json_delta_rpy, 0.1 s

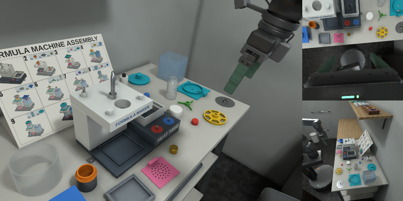R 326 -116 313, 20 -6 -98, -25 -97 0, 110. Base. Camera 330 379 516, 34 -77 -54, -88 -46 9

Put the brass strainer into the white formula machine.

{"arm": {"position": {"x": 0.1, "y": -1.3, "z": -0.1}, "rotation": {"roll": 0.1, "pitch": 0.0, "yaw": 0.0}}, "base": {"forward": 6.9, "left": -22.4, "turn_left": 0.0}}
